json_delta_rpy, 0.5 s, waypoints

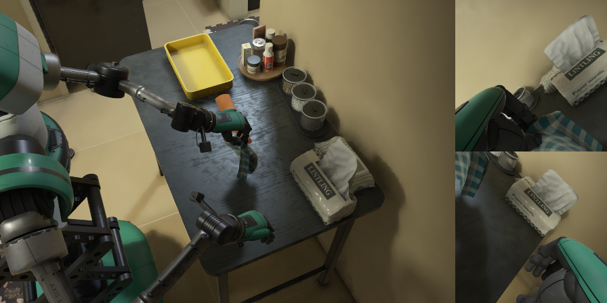R 491 -323 127, 1 -1 -100, 97 26 0, 35, tips 15 22 124, 21 71 126, 4 71 125, -12 71 121, -28 74 109. L 588 -46 159, 30 0 -95, -95 2 -30, 0, tips 14 -36 124, 22 -51 126, 4 -52 126, -13 -47 121, -27 -49 109. Base. Camera 278 -775 1127, 21 58 -79, 93 -37 -2

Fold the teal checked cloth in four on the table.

{"right": {"position": {"x": 0.1, "y": 0.1, "z": 0.1}, "thumb": {"thumb_x": 0.1, "thumb_y": 0.1, "thumb_z": 0.0}, "middle": {"middle_x": 0.0, "middle_y": 0.6, "middle_z": 0.8}, "little": {"little_x": 0.6, "little_y": 0.0, "little_z": -0.4}}, "left": {"position": {"x": 1.8, "y": -1.2, "z": -0.2}, "rotation": {"roll": -0.6, "pitch": -0.9, "yaw": 2.1}, "thumb": {"thumb_x": 2.8, "thumb_y": -16.4, "thumb_z": -5.7}, "index": {"index_x": -1.4, "index_y": 9.7, "index_z": -3.9}, "middle": {"middle_x": -0.2, "middle_y": 4.7, "middle_z": -2.0}, "ring": {"ring_x": 0.0, "ring_y": 0.2, "ring_z": -0.1}, "little": {"little_x": 0.1, "little_y": 0.0, "little_z": 0.0}}, "base": {"forward": 0.0, "left": -0.2, "turn_left": 0.0}}
